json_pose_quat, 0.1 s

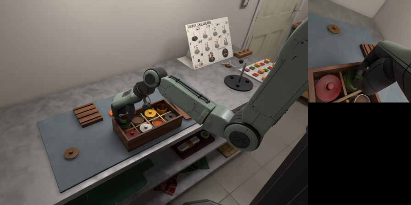R 567 -78 81, 0 0 -100, 98 18 0, 2, tips 19 41 148, 22 70 149, 8 54 76, -14 52 67. Base. Camera 255 468 704, 24 -73 -64, -93 -35 5
{"arm": {"position": [0.567, -0.078, 0.081], "rotation": [0.000, -0.641, -0.767, 0.000], "gripper": 0.002, "thumb": [0.019, 0.041, 0.148], "index": [0.022, 0.070, 0.149], "middle": [0.008, 0.054, 0.076], "ring": [-0.014, 0.052, 0.067]}, "base": [0.000, 0.000, 0.000]}

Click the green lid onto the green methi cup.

{"arm": {"position": [0.566, -0.078, 0.081], "rotation": [0.001, -0.641, -0.768, 0.001], "gripper": 0.003, "thumb": [0.019, 0.040, 0.148], "index": [0.022, 0.071, 0.150], "ring": [-0.014, 0.051, 0.067]}}
